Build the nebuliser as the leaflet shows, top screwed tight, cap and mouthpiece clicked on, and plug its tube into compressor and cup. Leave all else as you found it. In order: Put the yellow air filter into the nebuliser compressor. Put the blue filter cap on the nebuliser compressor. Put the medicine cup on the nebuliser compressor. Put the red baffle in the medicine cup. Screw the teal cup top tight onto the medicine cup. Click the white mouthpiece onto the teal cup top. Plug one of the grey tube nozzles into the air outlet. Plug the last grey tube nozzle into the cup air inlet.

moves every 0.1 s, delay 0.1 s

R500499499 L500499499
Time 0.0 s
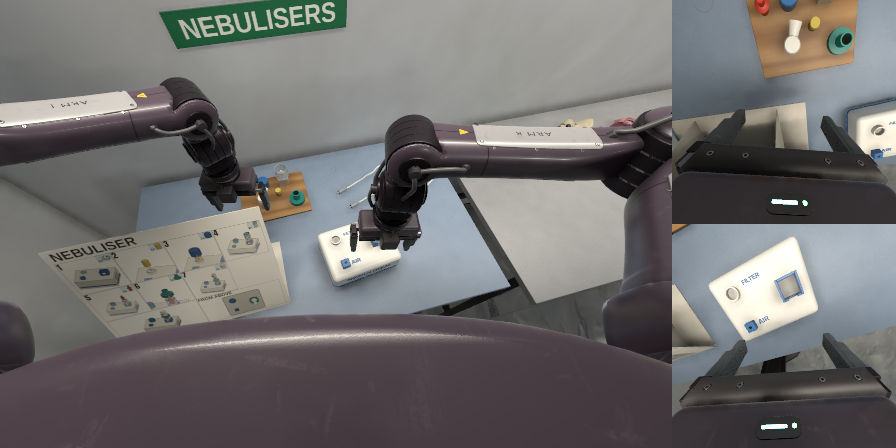C561 R525638312500600500600500502110e596556304 L441642342500600500600500502110e393544293

B500501495
B501505482
R501500499 B502510464
B503515449
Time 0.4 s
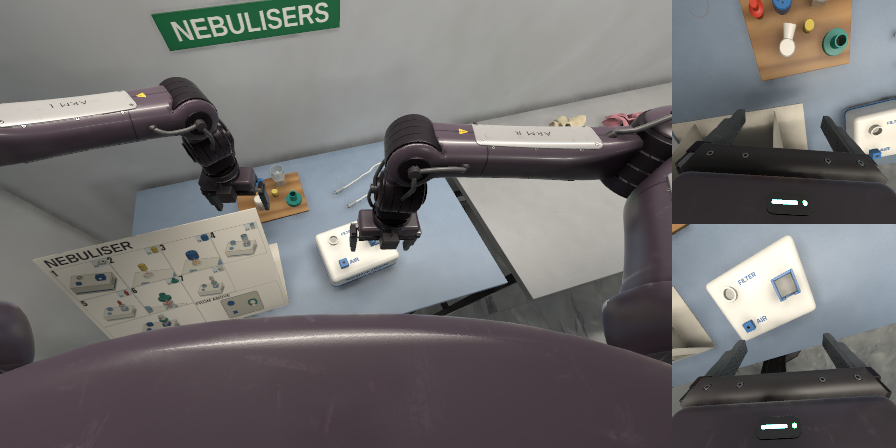C561 R525638313500600500600500502110e595556306 L441642342500600500600500502110e392544292

B504517440
B505518436
B504517438
B503515446
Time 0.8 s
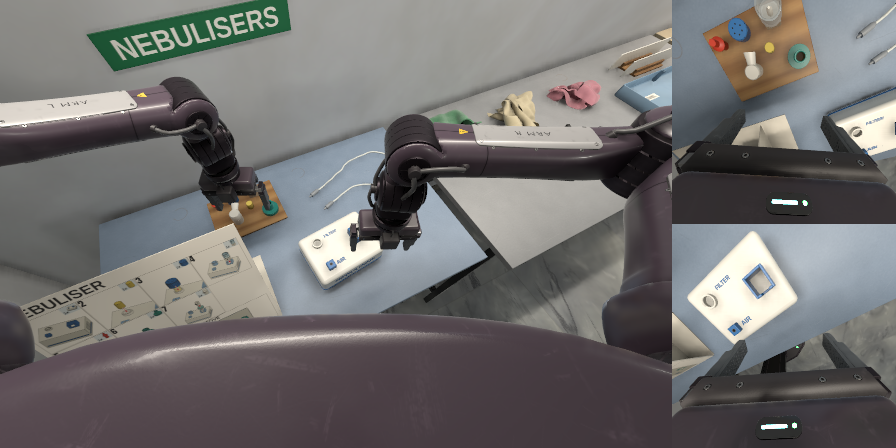C561 R525638313500600500600500502110e595556306 L441642342500600500600500502110e392544291

B502511460
B502507476
L501499498
hold
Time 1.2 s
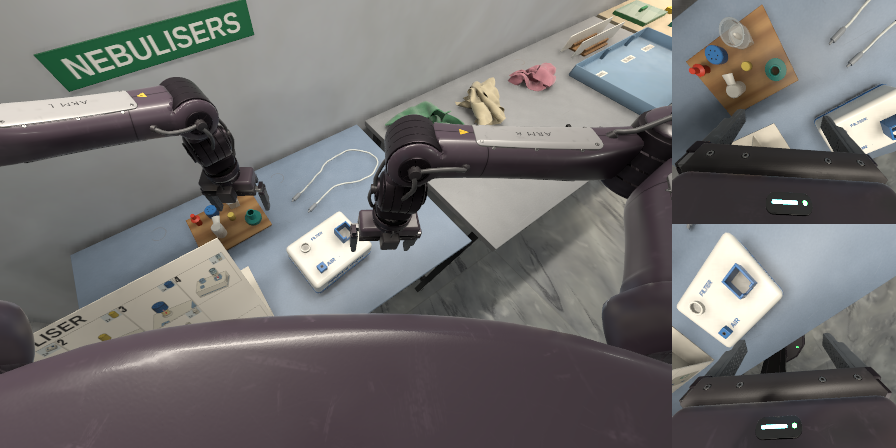C561 R525638312500600500600500502110e596556304 L441642342500600500600500502110e393544293

hold
hold
hold
hold
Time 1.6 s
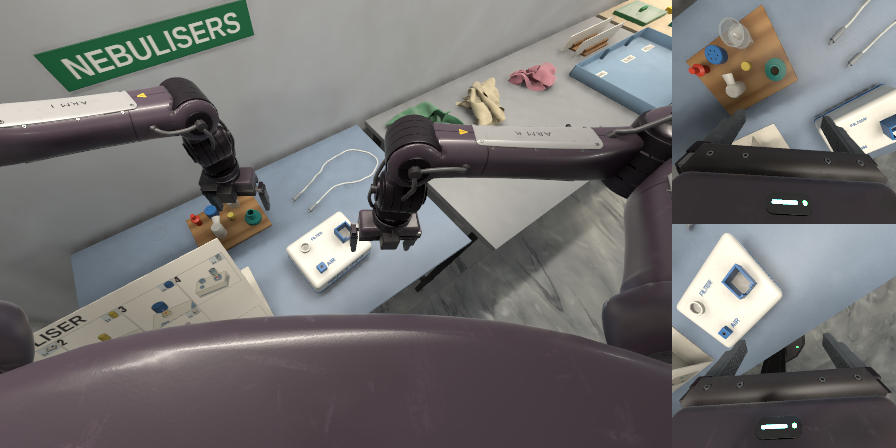C561 R525638313500600500600500502110e596556304 L441642342500600500600500502110e393544293

R506497503501495501500e506492497 L491506504500503500460
R513494508503489503500e515483491 L481515510501506500460
R519491513504483505500e525477483 L471523517501508500460
R524489515505478506500e531480476 L465528521500510500500
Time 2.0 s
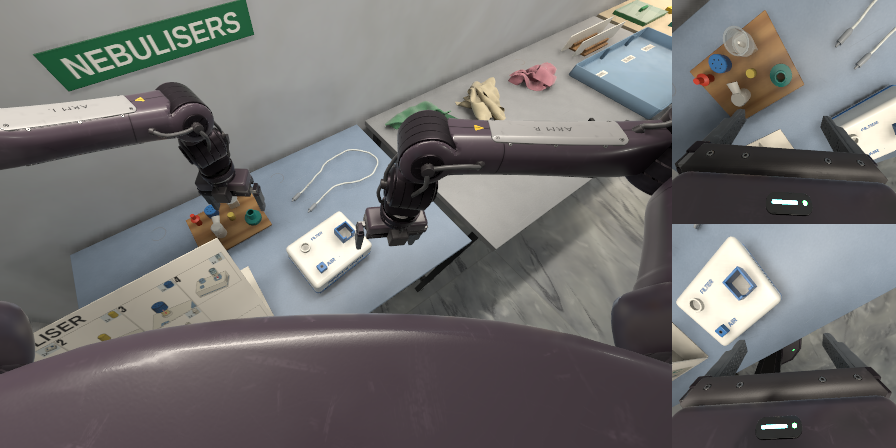C561 R529636315497600502599503514110e599552302 L435647345500600500600500496110e393545293

R527487516506474505500e534487471 L464531521500511500460
R528486515508473505500 L468529518501510501460
R528485513509472504500 L476522513501507501462
R527484511509473503500 L486513509500505500500
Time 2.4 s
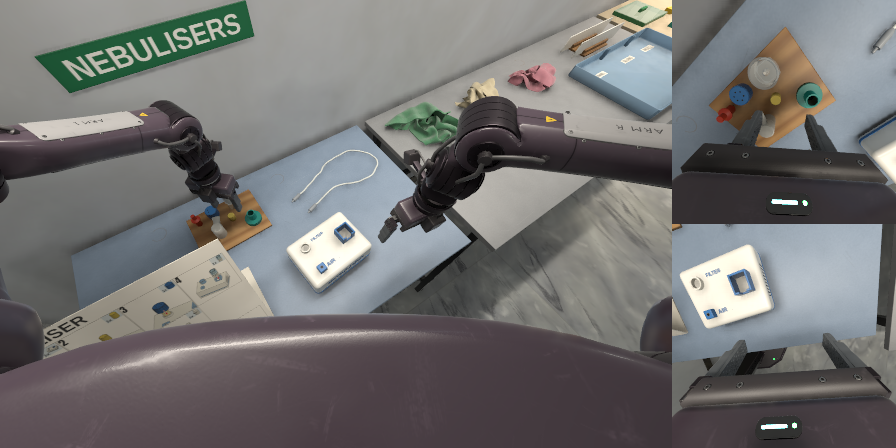C561 R540631322487599509586507551110e614546289 L420661354500600500598500481054e395551295

R523486508508476502500 L493505504
R518488506507480502500 L498501500
R513491504506485501500
R508494503504490500500
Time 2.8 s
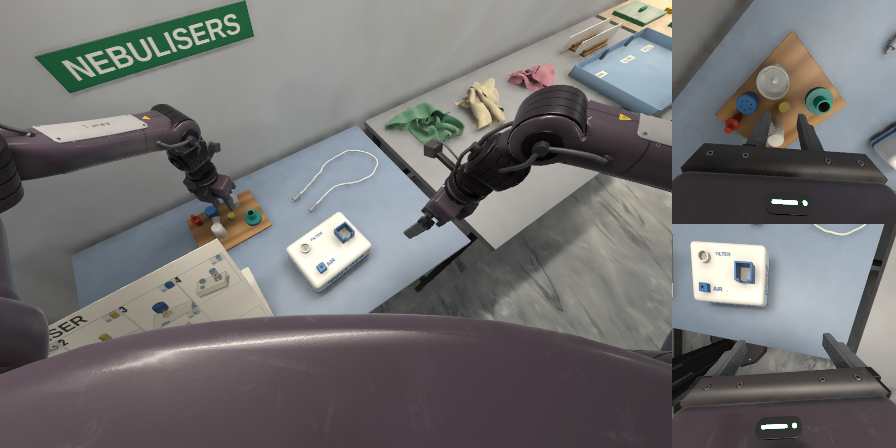C561 R549626326479597515564502577110e623546275 L417663356500600499598500478038e397553297

R504497501502495500500
R501499500
hold
hold
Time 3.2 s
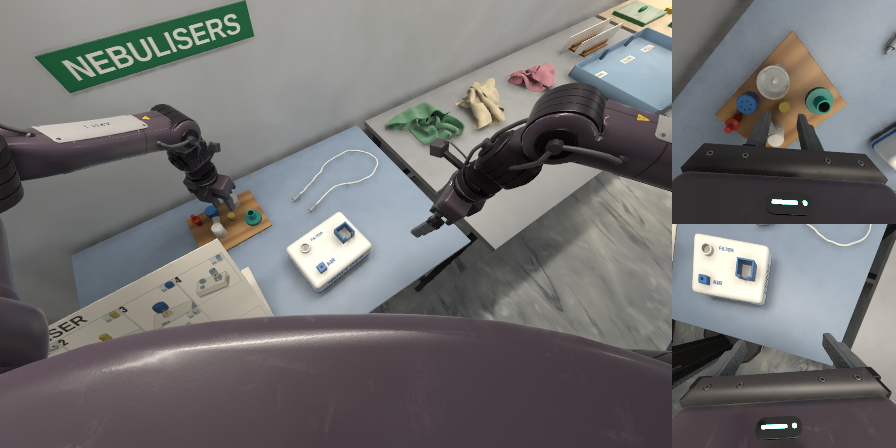C561 R551625327478596516558500581110e625546272 L417663356500600500598500478038e397553297

hold
hold
hold
R500499498 L500499498
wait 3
L500508498
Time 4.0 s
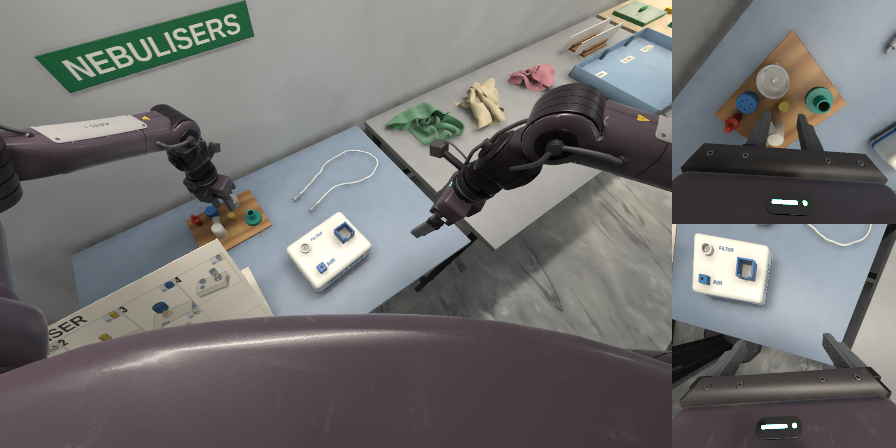C561 R551625327478596516559500581110e625546272 L418663356500600500598500478038e396553297

L500517498
L500524498
L500525499
L500521498
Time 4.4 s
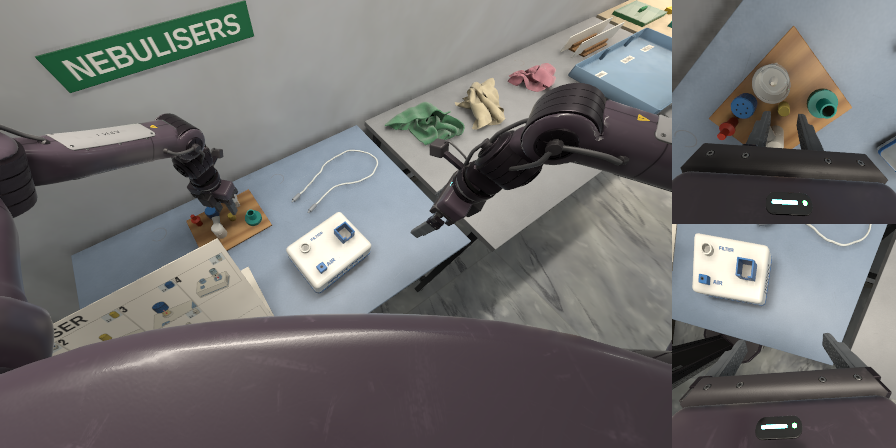C561 R551625327478596516559500581110e624546272 L417669356500600500598500478038e398557298

R500499498 L500514498
L500506498
hold
hold
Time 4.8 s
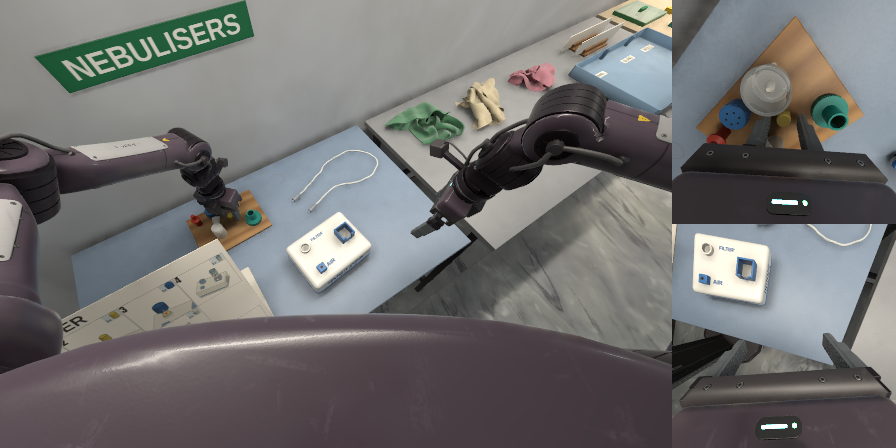C561 R551625327478596516559500581110e625546272 L418677355500600499598500478038e400561298

L500499499501500500480
hold
L500500499500500500500
hold
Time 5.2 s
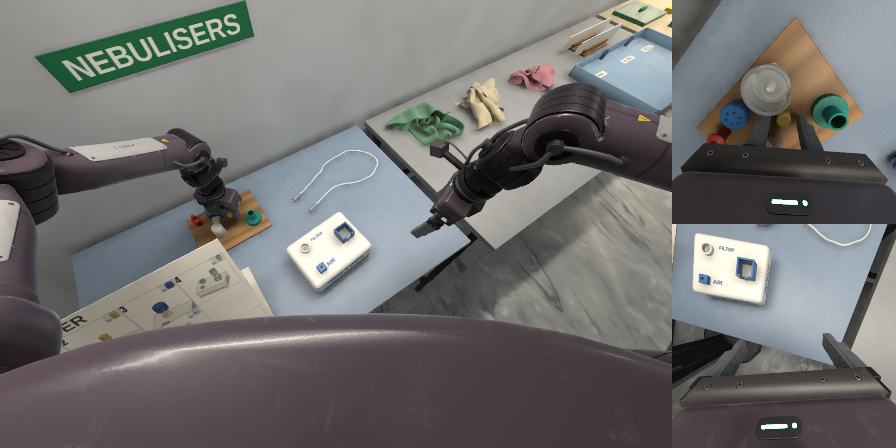C561 R551625327478596516559500581110e625546272 L417676355500600500598500478038e400561298

hold
hold
hold
R499499499
hold
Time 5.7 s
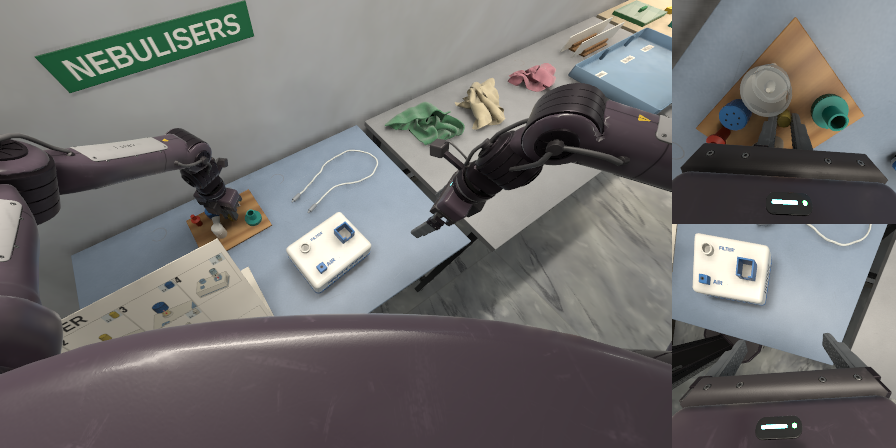C561 R551625327478596516559500581110e625546272 L418677356500600500598500478019e400561298

hold
hold
L500487499
L500474498
L500462499e491479497
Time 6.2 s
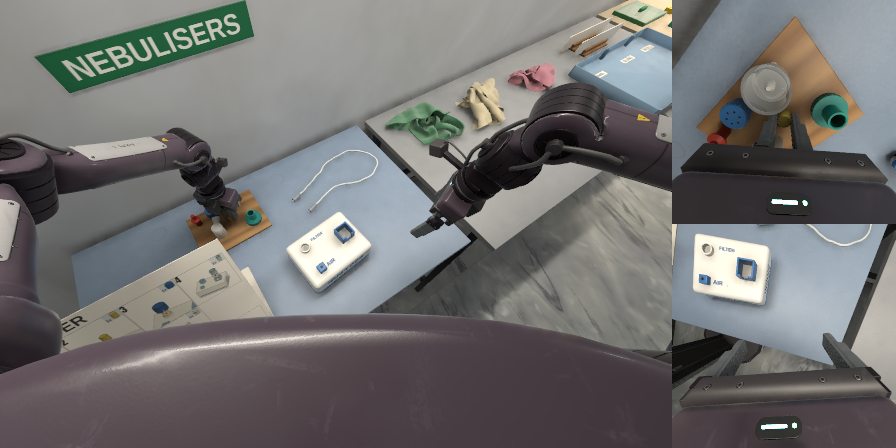C561 R551625327478596516559500581110e624546272 L418675355500600500598500478019e399560298

L503456497e491475496
L518463490e494480498
L533476483499500500500
L544488478
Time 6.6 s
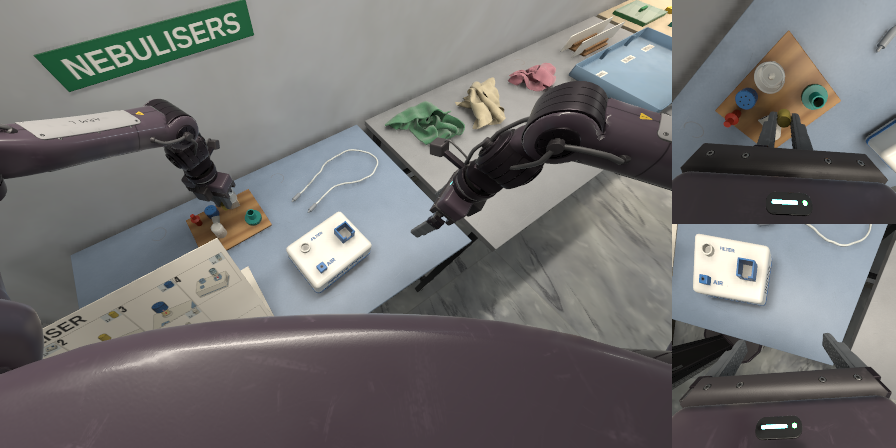C561 R551624327478596516559500581110e625546272 L421658354500600500598500478019e395549295

L551493476
L554496473499501500500
L553496473e517500513
Re499496502 L552494472e520500515
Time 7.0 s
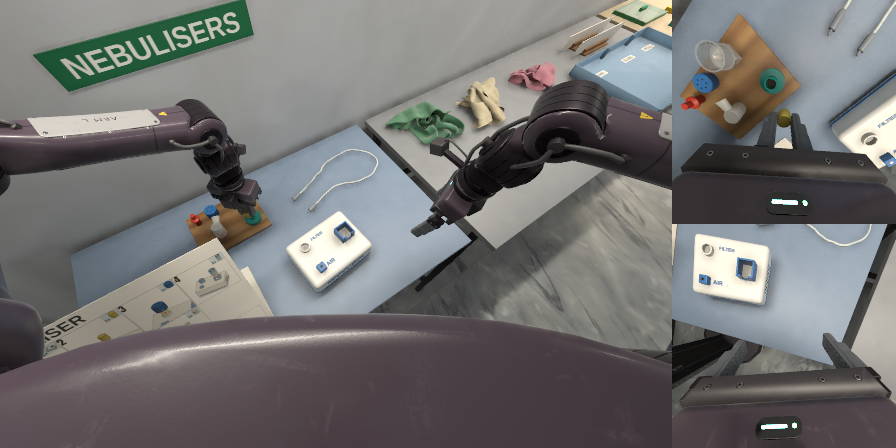C561 R551624327478596516559500581110e624546272 L442654344500600499597500477019e397549297

L551493471e521502515
L550492470e523503515
L548492470501500500500e526503515
L541494474e525503513
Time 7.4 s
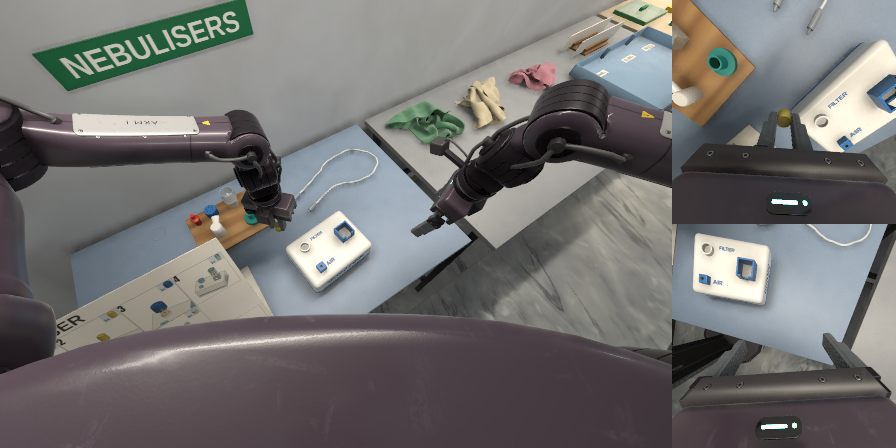C561 R551624327478596516559500581110e624544272 L465650332500600499597500477019e405549303

L532499480
L518506487500500499500
L506510495
L500507498
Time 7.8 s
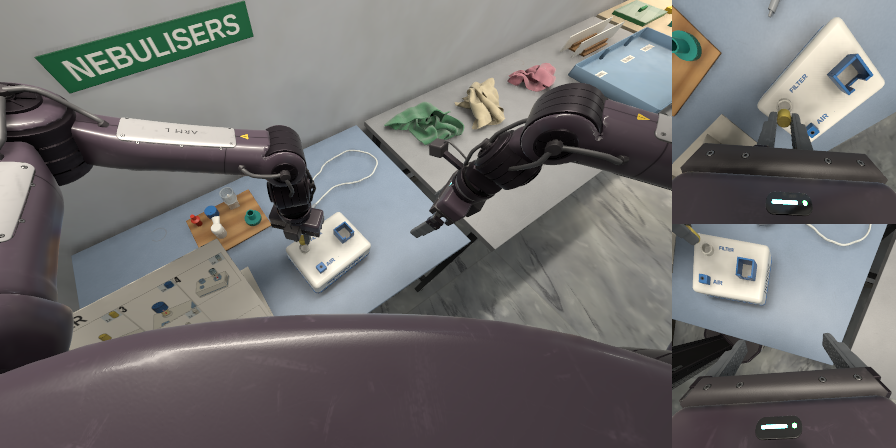C561 R551625327478596516559500581110e624545272 L479651323499600500597501477019e413552307

L499502499
L499500499
hold
hold
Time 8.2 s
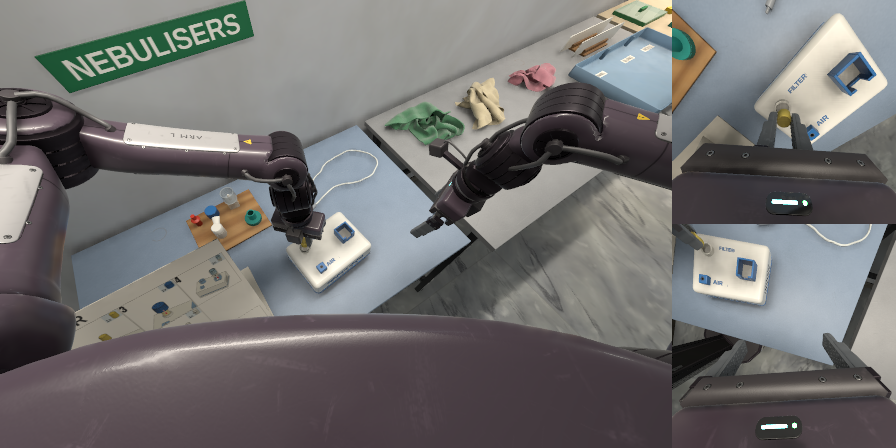C561 R551625327478596516559500581110e624545272 L479653323500600500597500477019e414553307

hold
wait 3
L498499499
hold
hold
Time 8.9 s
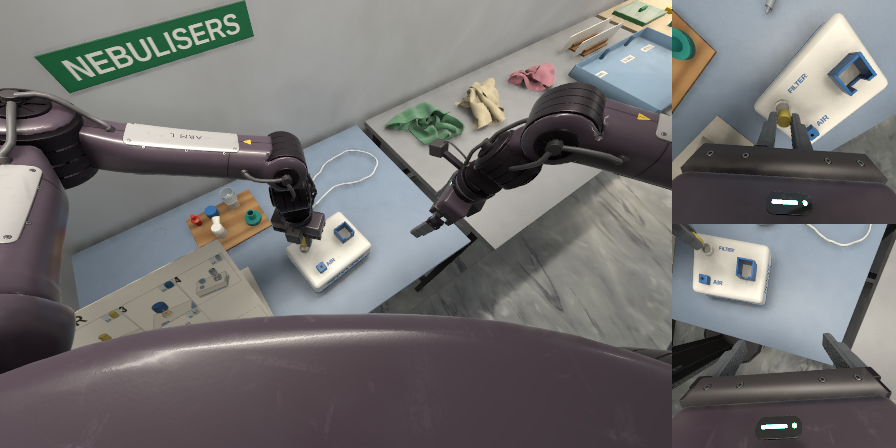C561 R551625327478596516559500581110e624545272 L479653323500600500597500477019e414553307

hold
L498509500
L497517500
L497518499
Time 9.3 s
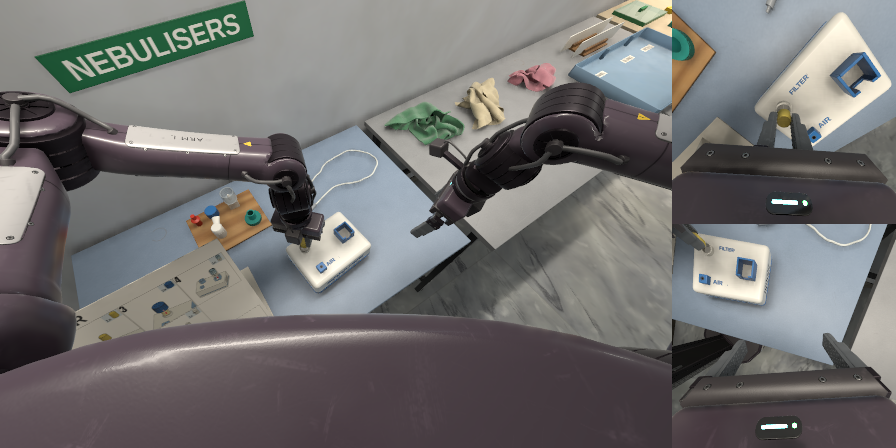C561 R551625327478596516559500581110e624545272 L478656323500600500597500477019e414554307

L498513499
L499507499
L498503499
hold
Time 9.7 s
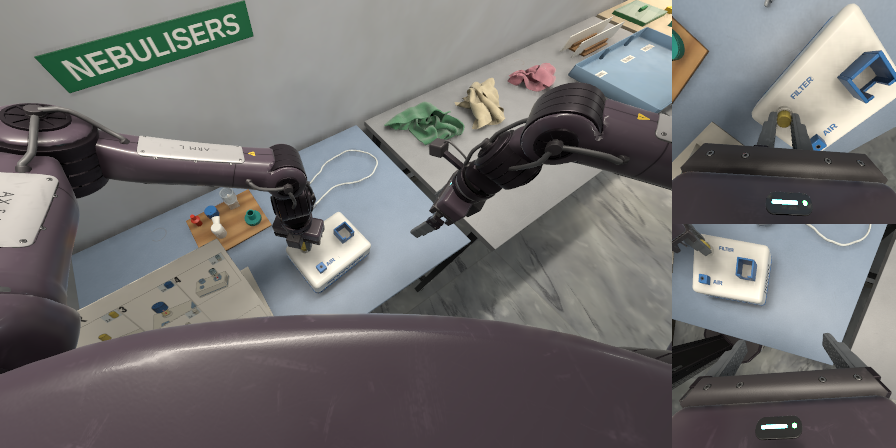C561 R551625327478596516559500581110e624545272 L478661323500600500597500477019e414557307

hold
L498499499500500500513
hold
hold
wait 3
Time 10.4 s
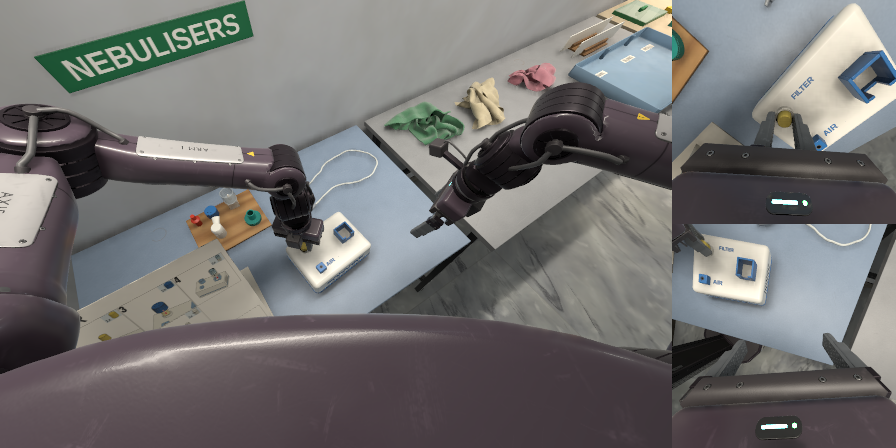C561 R551625327478596516559500581110e624545272 L478661323500600500597500477032e414557307

L500498499
L499489499
L496479501500501500522e496486500
L482478510
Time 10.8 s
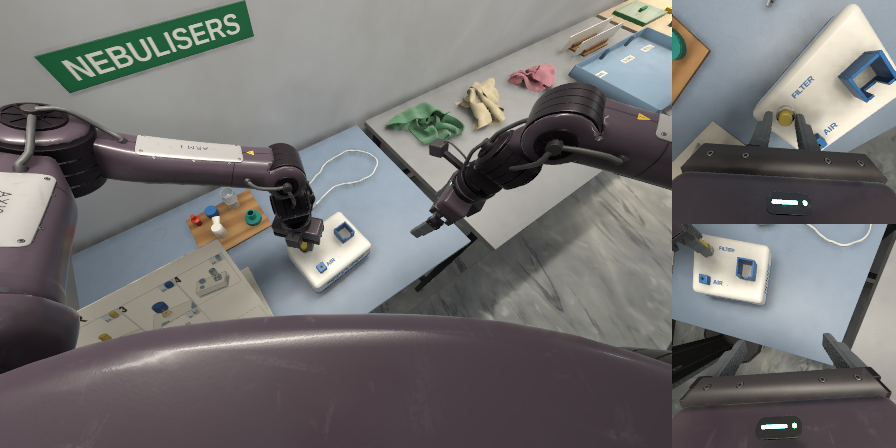C561 R551625327478596516559500581110e624545272 L478659323500600500597500477032e414557307

L466482520500502500500
L456486526499502500500
L451488529499502500500
L450491529500503500500e481489487
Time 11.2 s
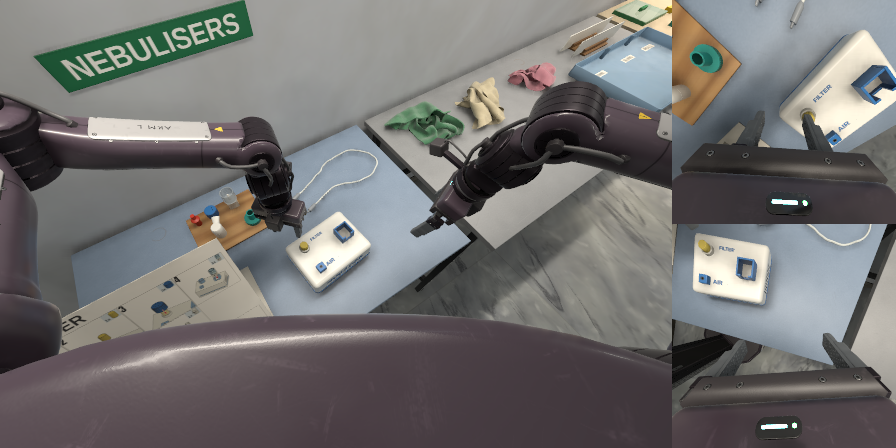C561 R551624327478596516559500581110e624545272 L465651331500600499597500475054e405550303

L449495528500503501500e486490490
L449500525500503501500e488496491
L449505523500503500500e490500492
L448512520500502500500
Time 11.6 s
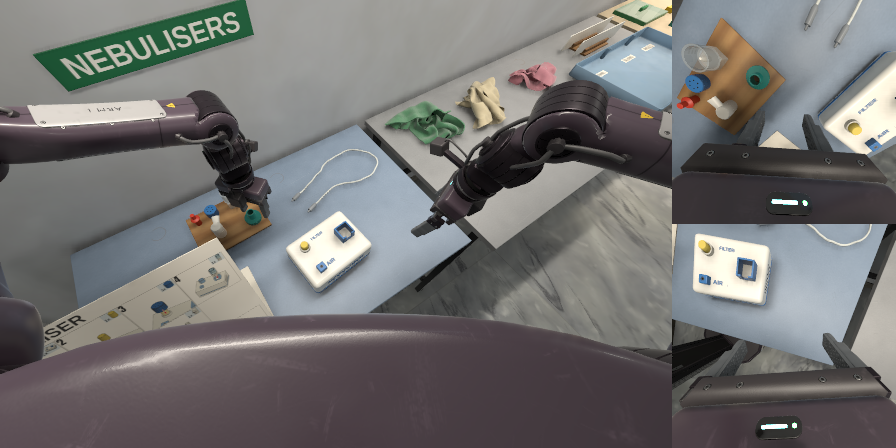C561 R551624327478596516559500581110e624545272 L443648344499600499596500470054e397546297

L447517519500502501500
L447520518499503501500
L449520516499503500500
L454518514500502500500e507509504
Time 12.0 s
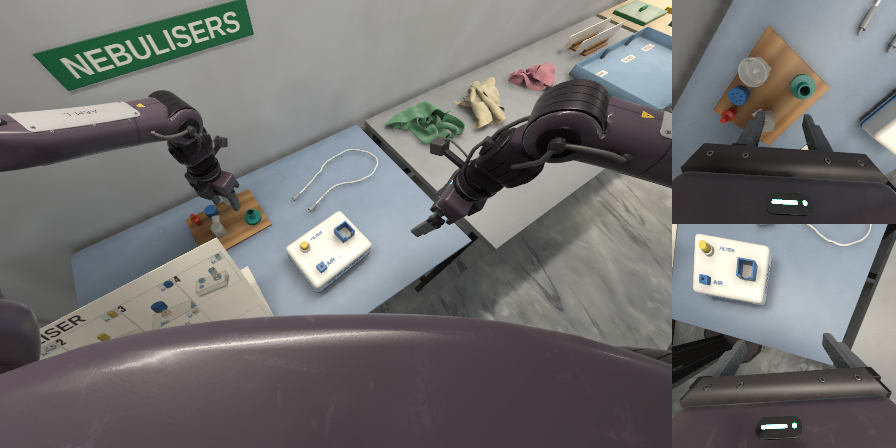C561 R551624327478596516559500581110e625545272 L421655353499600497594500467054e395548295

L461515512501502501500
L472511509
L482507505500501500500
L491503502
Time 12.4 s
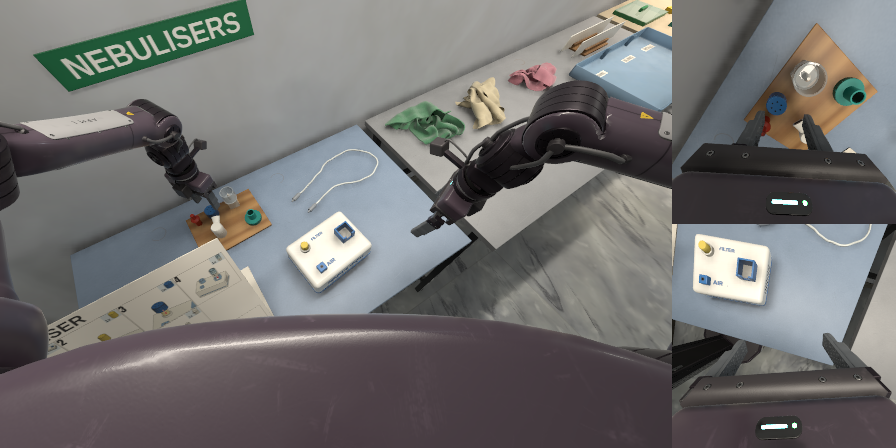C561 R551624327478596516559500581110e625545272 L404663359499600497593500464054e397552297

hold
hold
hold
hold
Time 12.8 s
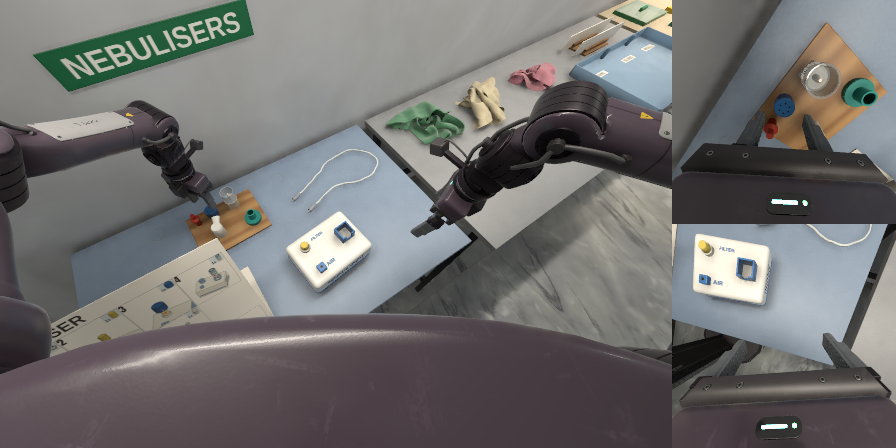C561 R551624327478596516559500581110e625545272 L401664359499600497593500463054e398554297

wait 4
L501499498
hold
hold
hold
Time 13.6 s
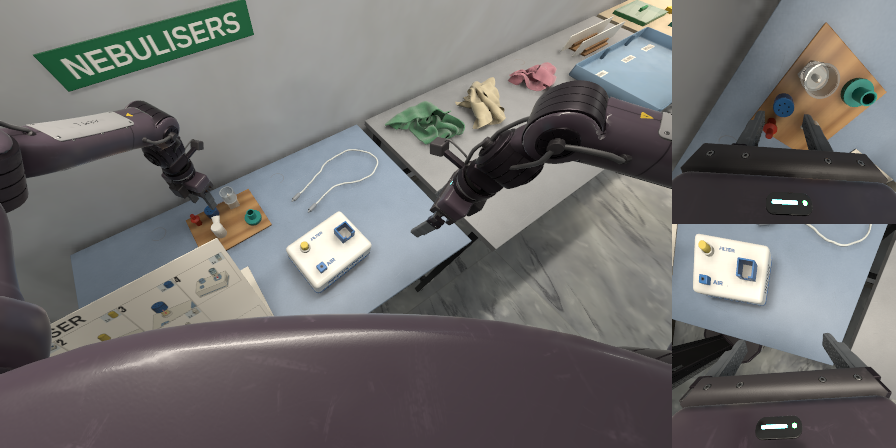C561 R551624327478596516559500581110e624545272 L401664359499600497593500463054e398554297

L501508498
L501517498
L501524498
L500524499
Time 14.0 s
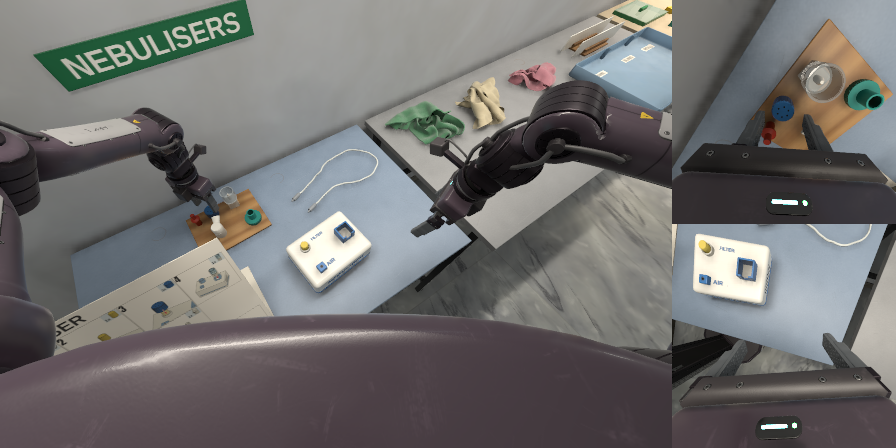C561 R551624327478596516559500581110e624545272 L401669359499600497593500463054e399556298

L500520499
L500513499
L501506498
hold
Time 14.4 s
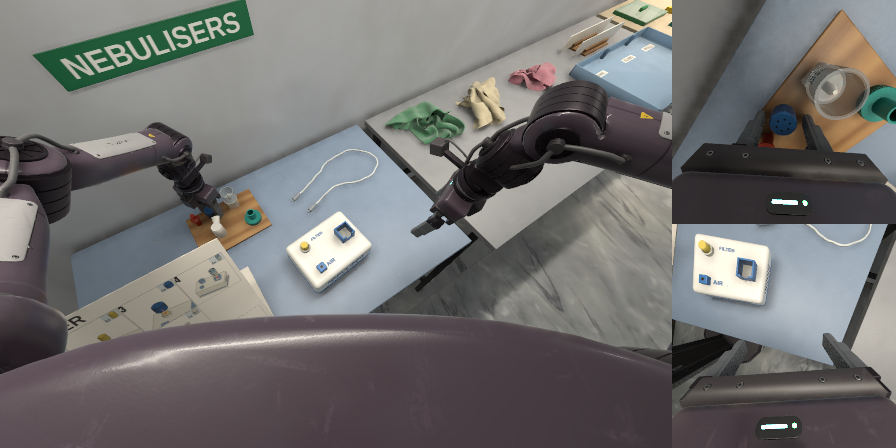C561 R551624327478596516559500581110e624545272 L402677359499600497593500463054e403562300

L500499498
L500499499500500500460
L500500499500500500460
L500500499500500500460
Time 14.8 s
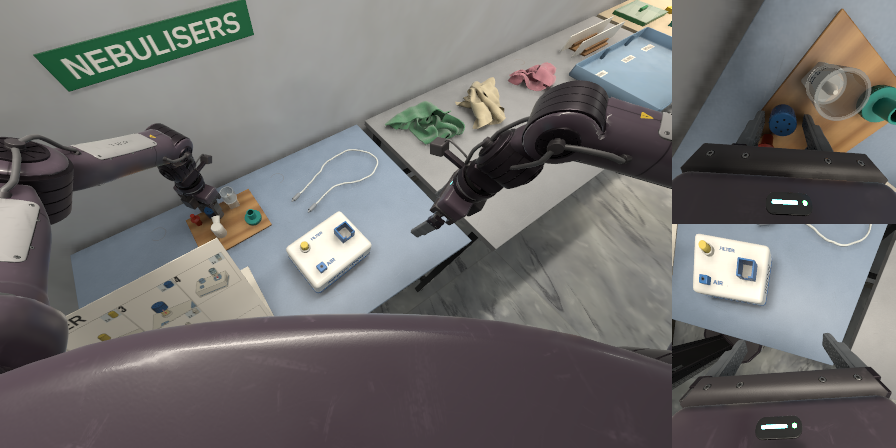C561 R551624327478596516559500581110e625545272 L402677359499600497593500463054e403563300

L500499499500500500460
L500498498500500500461
hold
hold
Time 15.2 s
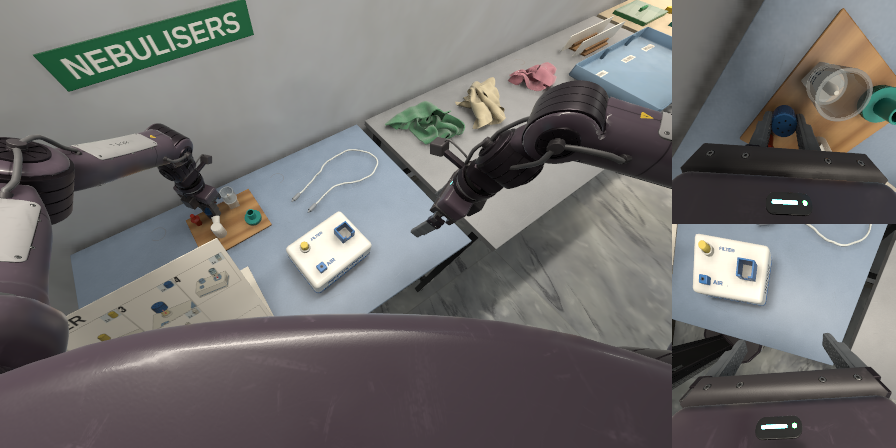C561 R551624327478596516559500581110e624545272 L401677359499600497593500463032e403563300

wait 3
L501488499
L501475498
L501462498
L506457496
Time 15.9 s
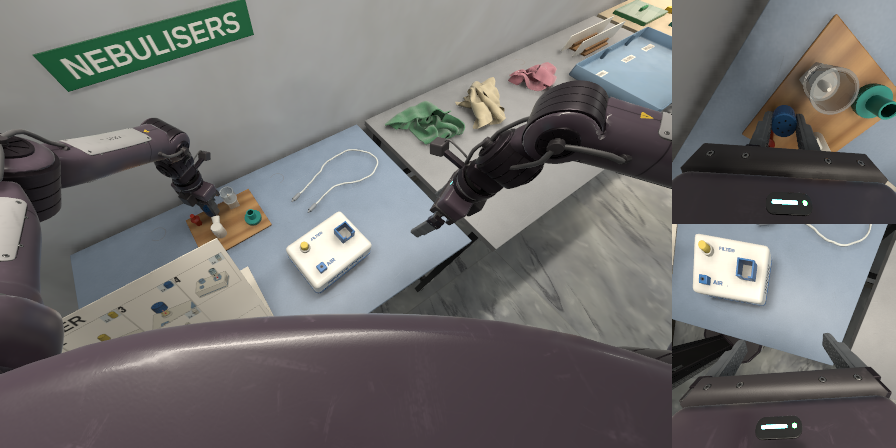C561 R551624327478596516559500581110e624545272 L402672359499600497593500463032e401559298

L523463491
L540474486
L550481483e501488502
L554485482
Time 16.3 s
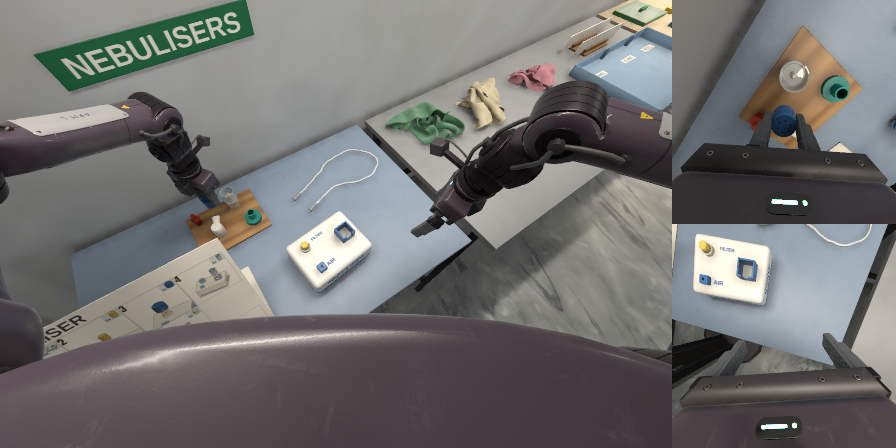C561 R551624327478596516559500581110e625545272 L411657356499600497593500464032e395550295

L556488479
L555489477499501500500
L553490475e513497510
L553491473e513498512
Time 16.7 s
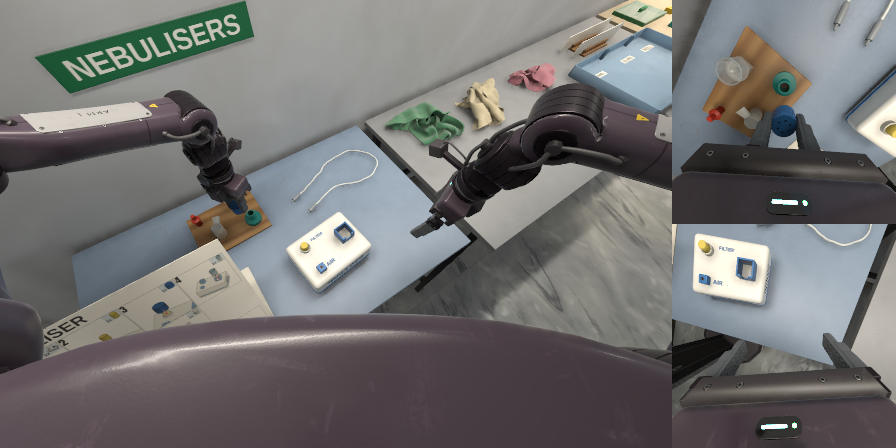C561 R551625327478596516559500581110e624545272 L435652348499600497593500463032e396549297

L551493471e514501512
L551494469e518503513
L550494469e521502515
L549495469e525504515
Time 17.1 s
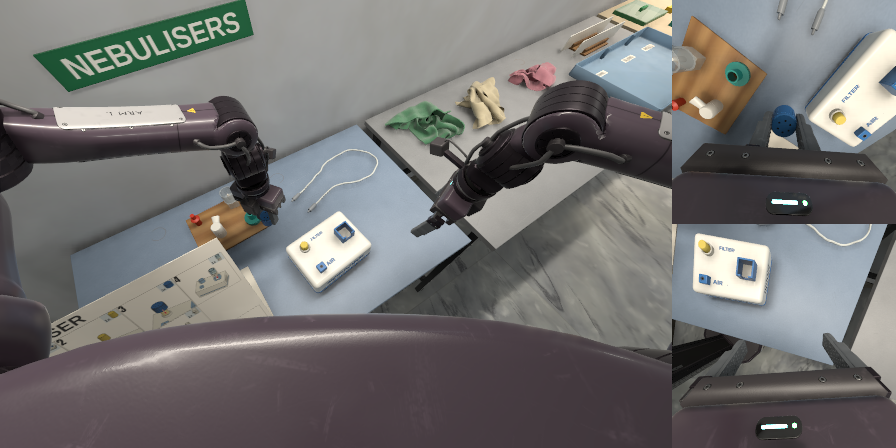C561 R551624327478596516559500581110e624545272 L458648336499600497593500463032e403547301

L542498473e525504513
L533502479
L519507488501500499500
L506511494
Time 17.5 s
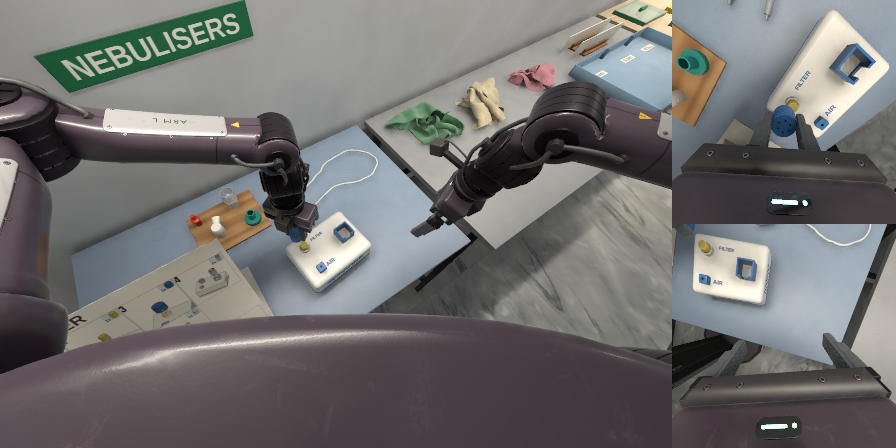C561 R551624327478596516559500581110e624545272 L476648324498600497593500463032e413549307

L500508498
hold
hold
hold
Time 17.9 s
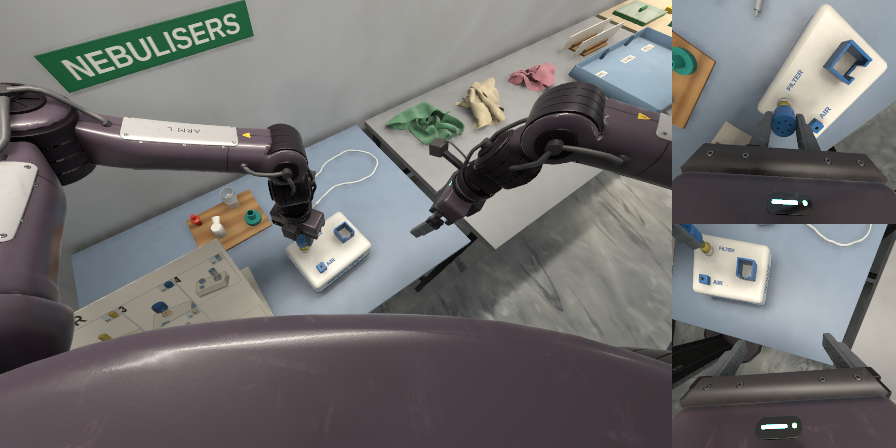C561 R551625327478596516559500581110e624545272 L479651323499600497593500463032e414552308

hold
hold
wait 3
L498499499
hold
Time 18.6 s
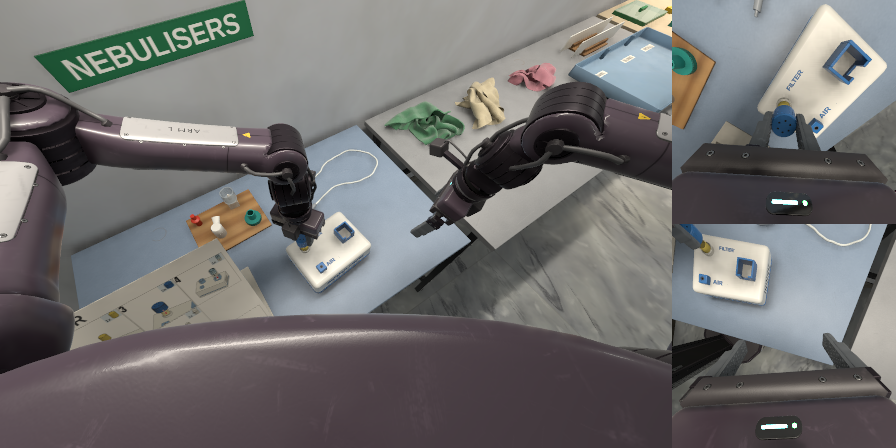C561 R551625327478596516559500581110e624545272 L479651323499600497593500463032e414552308

L498500499
hold
hold
L499507499
L500514499500501500500
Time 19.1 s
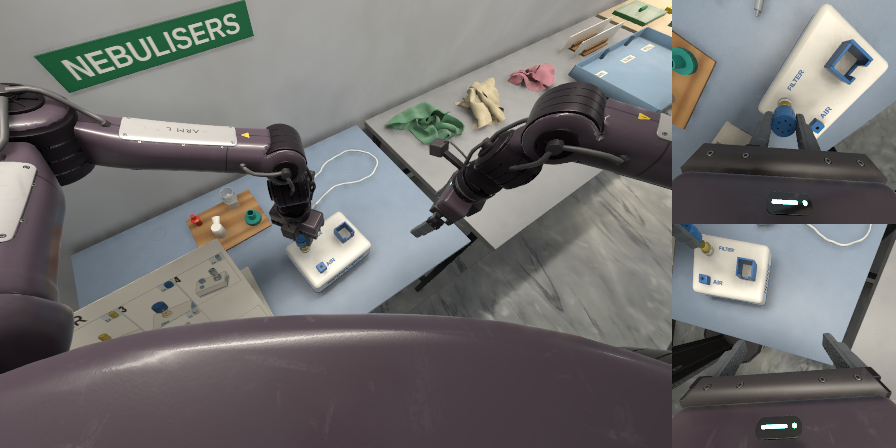C561 R551625327478596516559500581110e624545272 L478651323499600497593500463032e414552307

L500518499
L499519500500500500500
L499516499
L499511499
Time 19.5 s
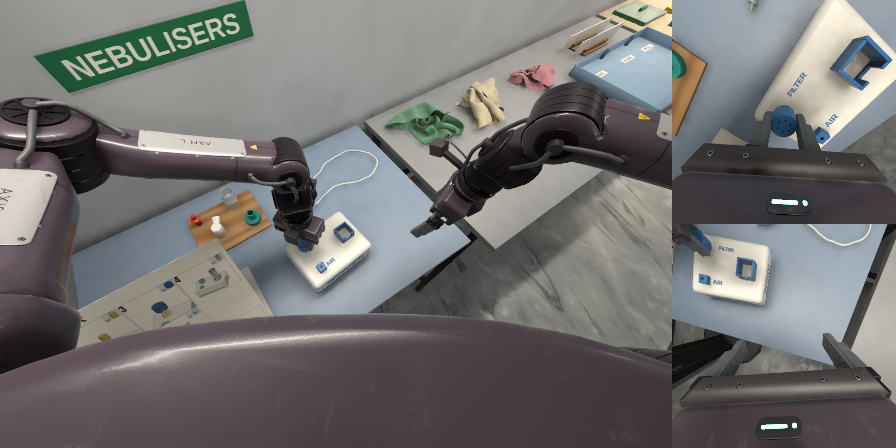C561 R551625327478596516559500581110e624545272 L478660324499600497593500462033e416556308

L499507498
hold
hold
hold
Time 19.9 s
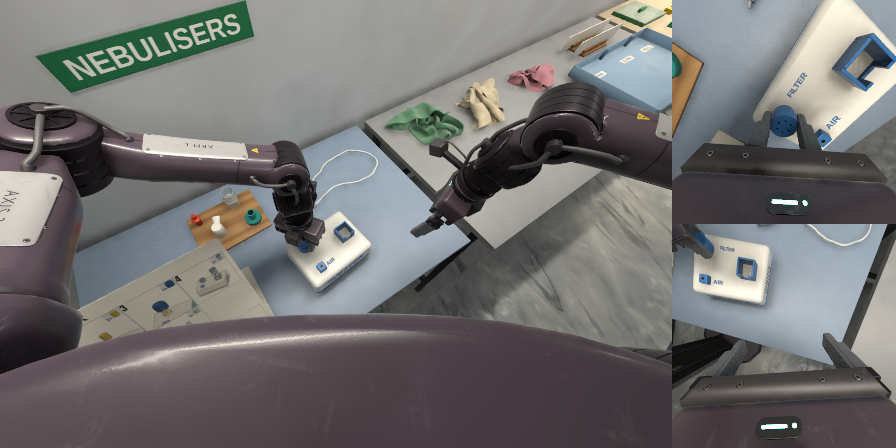C561 R551625327478596516559500581110e624545273 L478661324499600497593499462035e416557308

hold
hold
L499503500
L499508500
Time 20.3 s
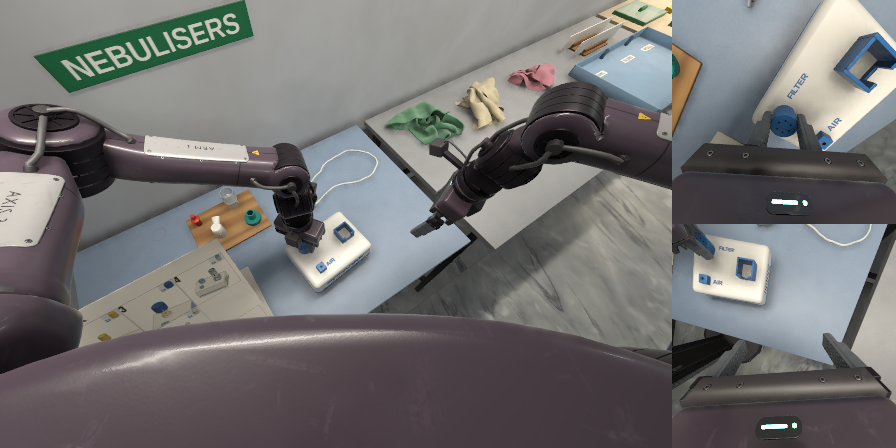C561 R551624327478596516559500581110e624545272 L478662323499600497593500462035e416558308

L499511499
L499515499
hold
hold
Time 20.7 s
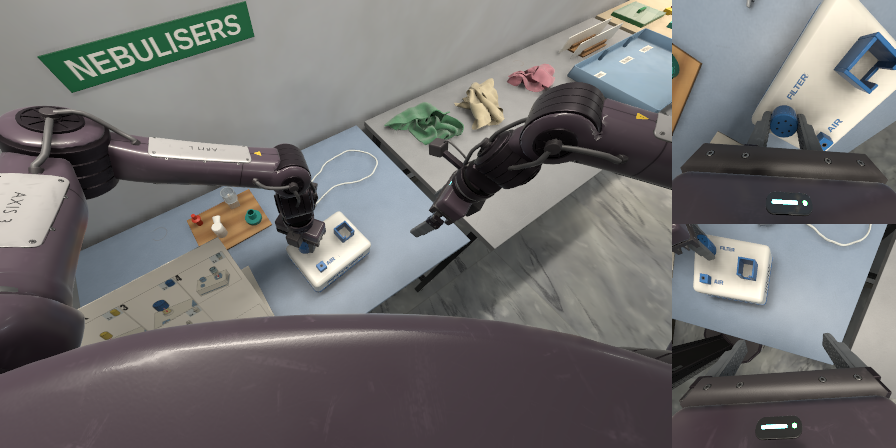C561 R551625328478596516559500581110e624545274 L479663325499600497593500462036e417559309

L498508500
L498503500e501498501
L498499500
L498496500
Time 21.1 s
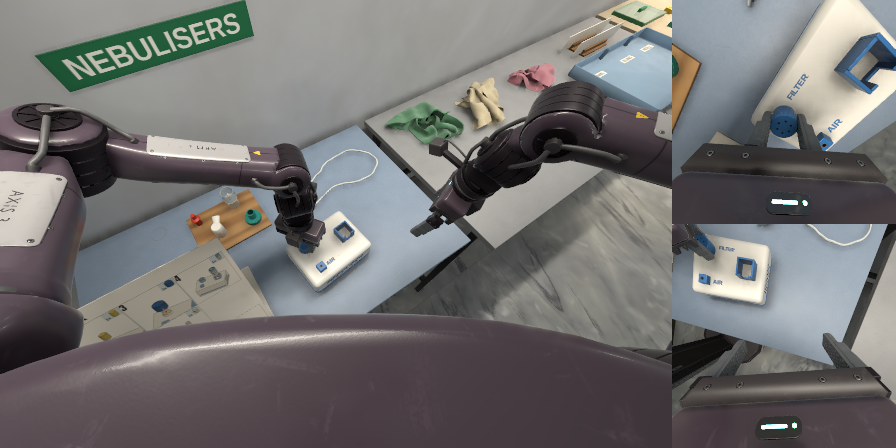C561 R551624328478596516559500581110e624545273 L478662324499600497593500463035e417558309

L499495500
hold
hold
hold
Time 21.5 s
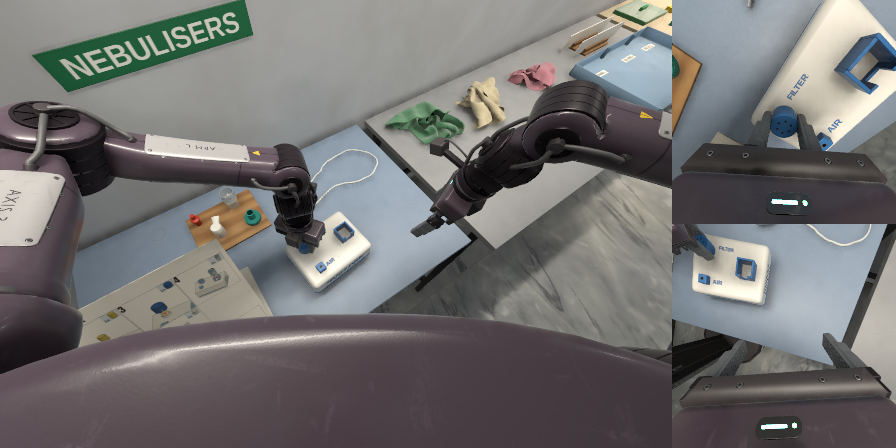C561 R551624327478596516559500581110e624545272 L478662323499600497593500462035e417557308

L499496499500500500514
L499496499
hold
hold
hold
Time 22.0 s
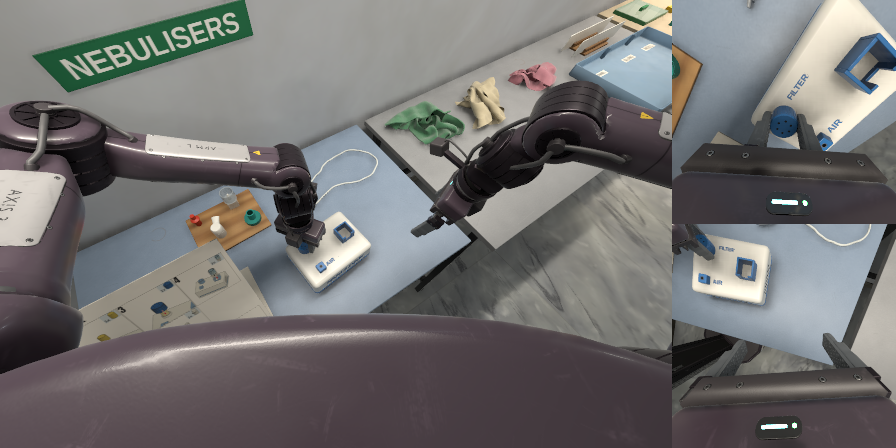C561 R551624327478596516559500581110e624545272 L478662323499600497593500462040e417557308

hold
L499499498
L499489499
L496478501500500500511
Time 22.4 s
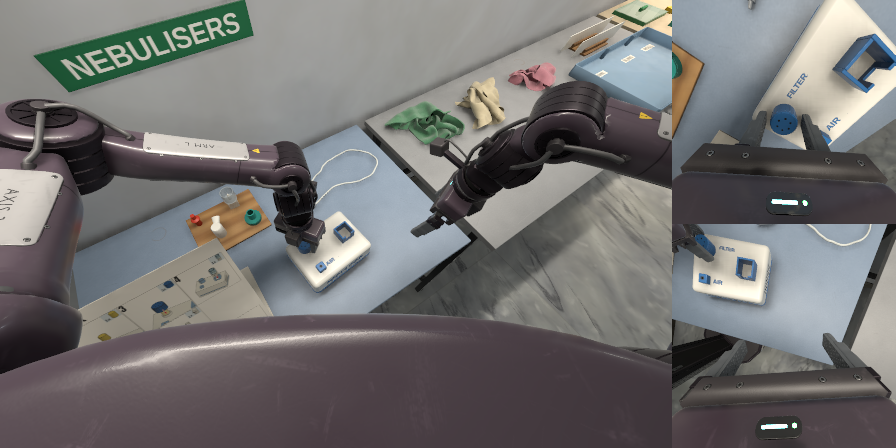C561 R551624327478596516559500581110e624545272 L478660323499600497593500462049e416557308

L485477508500501500500
L472482518
L459490527500502499500
L451496533500503499500e478490489
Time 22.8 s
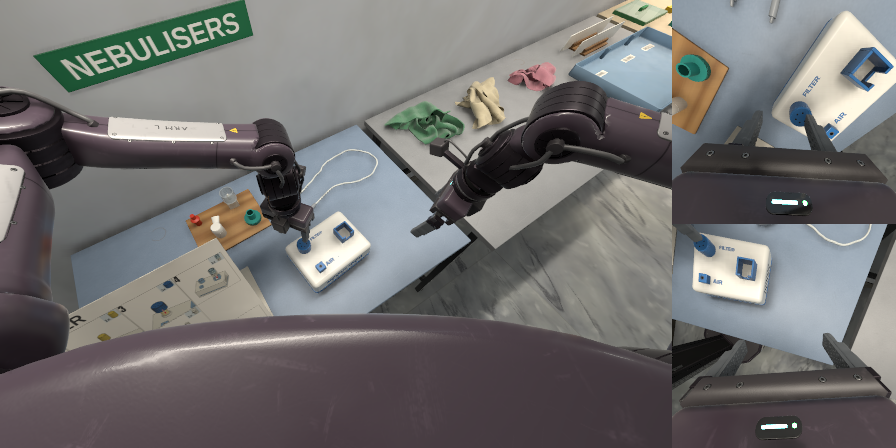C561 R551624327478596516559500581110e624545272 L470652330499600497592500461060e410552306

L448499535500503500500e483492491
L450499535500503500500e489494493
L450500535501503500500e491496495
L450501535501503500500e496498498
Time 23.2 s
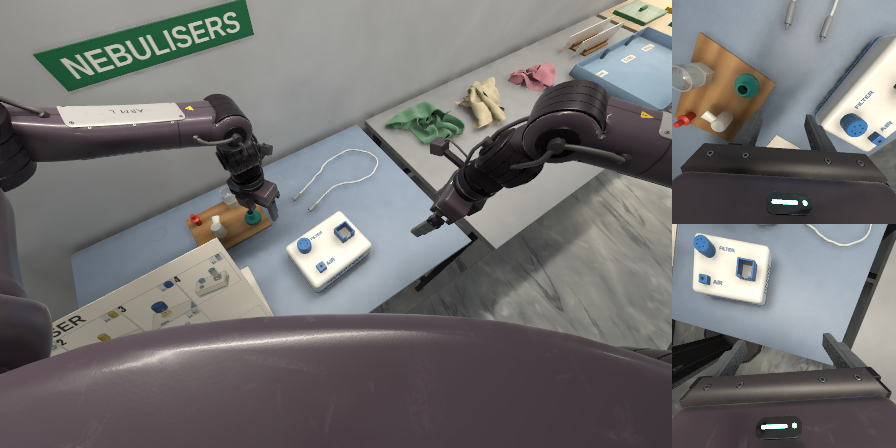C561 R551624327478596516559500581110e624545272 L448651345500600497590499457060e402548301

L450502535501504500500
L451502535502504500500
L456503532502504500500
L462503528502504500500
